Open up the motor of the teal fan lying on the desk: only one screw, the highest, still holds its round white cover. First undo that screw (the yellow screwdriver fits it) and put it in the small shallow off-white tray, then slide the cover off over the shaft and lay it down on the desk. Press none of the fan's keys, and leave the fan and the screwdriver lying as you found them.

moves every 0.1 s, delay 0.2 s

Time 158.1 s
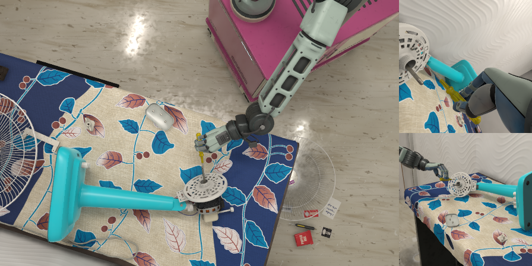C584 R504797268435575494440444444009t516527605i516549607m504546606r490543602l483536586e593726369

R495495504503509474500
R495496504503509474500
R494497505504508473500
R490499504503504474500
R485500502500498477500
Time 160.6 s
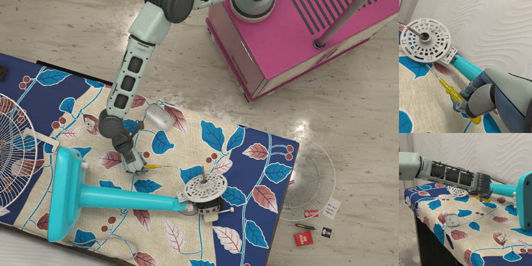C584 R454818251522594473533467412009t516527605i516549607m504546606r490543602l483536586e481752373

hold
hold
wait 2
R502507495498501500500
R502515489498502499500
R502517488501501499500
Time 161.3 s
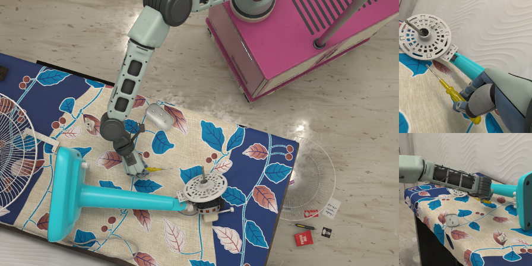C584 R454821248522593471533465412009t516527605i516549607m504546606r490543602l483536586e479755371

R501511489504501500500
R501510491508501500500
R501507492511500500500
R502506493513500500500
R501505495513500501500
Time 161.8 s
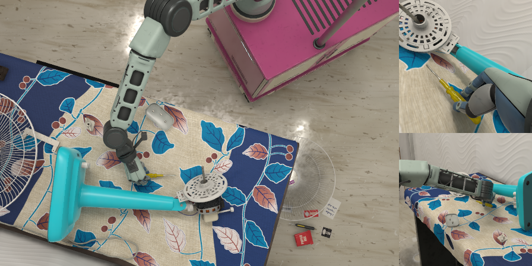C584 R455829243522594475530469410009t516527605i516549607m504546606r490543602l483536586e480760364

R501503498508500501500
R501499500503500500500
hold
R500499500
hold
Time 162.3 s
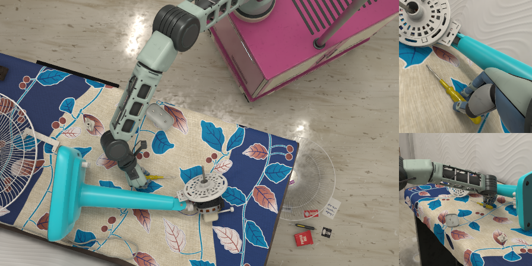C584 R455831241522597492531485406009t516527605i516549607m504546606r490543602l483536586e485764355

Rt496509496i500502500m500507500r500507500l495509505
R501499501t493487499i500506501r501506500l497510505
Rt493484499i501506501m500507499r501506500l497509504
Rt494480499i502506501m500507499r501506499l499508502
Rt497492500i501506501m500503500r499505500l498507501
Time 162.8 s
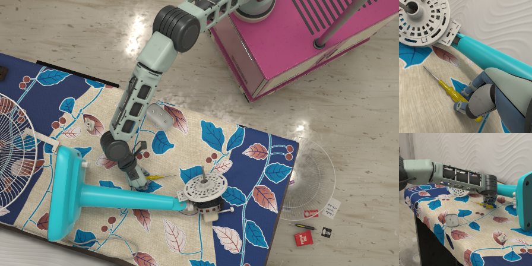C584 R455832241522597492531486406013t514526604i516551608m504551606r490548602l480542590e485764355

Rt498501500i501506500m500501500r499503500l498507501
Rt499506500i500506500m500498500r499500501l498504500
Rt499505500i500506500
Rt499503500
Ri500506500
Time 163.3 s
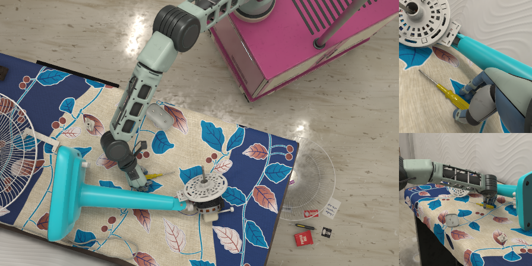C584 R455831241522597493531486406026t511518604i517558608m504555605r490553602l477553592e486764355

Ri500506500
Ri501506500
Ri501506500
R501498501498500500500i501506500
R500492504491500500500i500506500
R500484509484500500500i500506500
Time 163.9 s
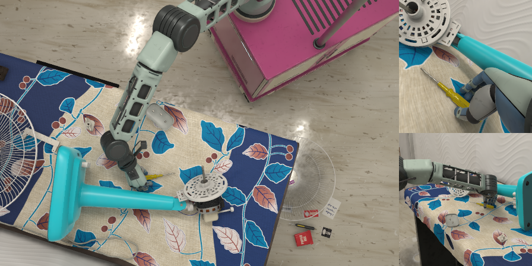C584 R455831241522597493531486406025t511521604i518562609m504554605r490553602l477553592e485764355

R500477517484500500500t500501500i500506499
R501473523489500500500i500506499
R500468527496500499500i500506499
R500466528502500499500e512472519
R500471524504500500500i500506499
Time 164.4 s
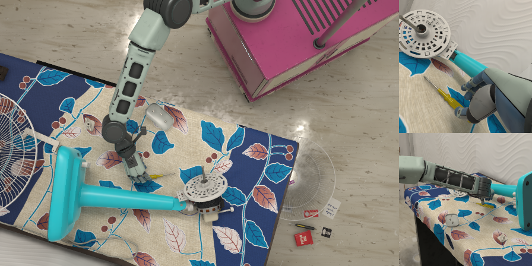C584 R455821248522593471531465411028t510521604i518568609m504554605r490553602l477553592e480755370

R501478517503500500500i501506499
R500489509i501506499
R500496503i501506499
Ri500506499
Ri500506499
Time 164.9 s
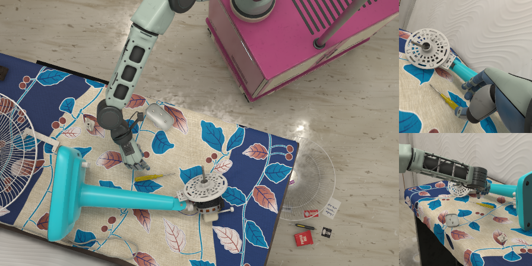C584 R455810257523594475530469410029t510522604i518572608m504554605r490553602l477553592e484745377

Ri500506499
Ri500506499
hold
R502498499
Ri500501500
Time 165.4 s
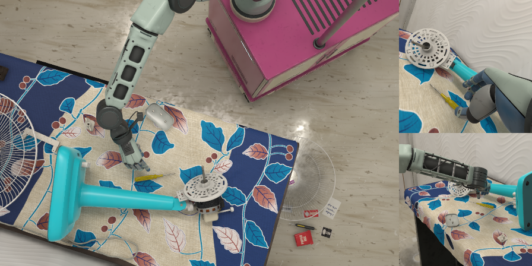C584 R454810258523594475530469410032t510522604i518577608m504554605r490553602l477553592e484745377

R501499500i500499500
Ri500499500
Ri500499500
Rt500499501
Rt500492502i499503499m500494497r500496498l500499500
Rt501482502i497507498m501483480r501485486l503490495
Rt502474499i495509497m501482465r502480470l506479481
Rt503478498i496508497m502489467r501485462l506481468
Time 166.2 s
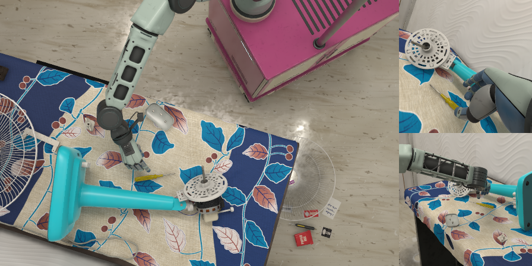C584 R455810257523594475530469410034t510520605i518579607m504553604r490552602l477553592e484745377

Rt502484498m501498480r500496468l502491467
Rt501491498m500500492r500501483l500499477
Rt500496499m500500496r500501495
Rm500501496r500500498
hold
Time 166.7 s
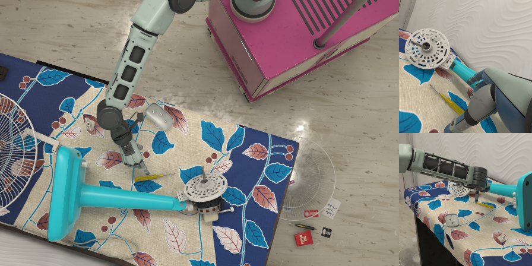C584 R455810257523594475530469410060t513491604i513589603m505536566r491533558l482533554e484745377

hold
hold
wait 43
R511496499495492506500t500507501i499494501
R521493497489484511500t500512498i499485494
R525492496486481514500t500515492i500482488
